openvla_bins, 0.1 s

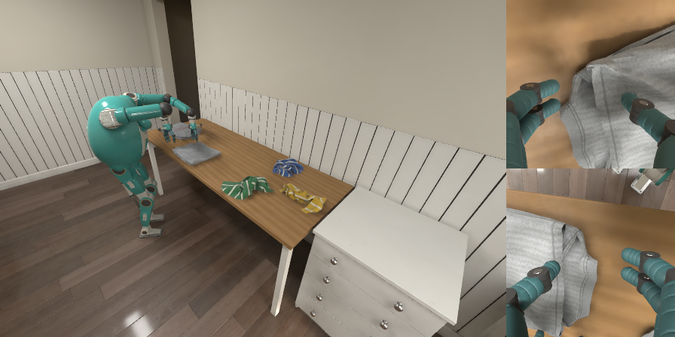R -706 -242 1818, 13 90 41, -81 -14 57, 66, tips 0 -42 146, 12 41 147, -12 41 147. L -528 -271 1933, 7 93 36, 51 28 -82, 66, tips 0 42 145, 12 -41 146, -12 -41 146. Base. Camera 1666, 5 -85 -52

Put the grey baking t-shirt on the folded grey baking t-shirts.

131 129 125 128 128 128 134 128 128 128 128 128 128 128 128 128 128 128 128 128 128 128 134 128 128 128 128 128 128 128 128 128 128 128 128
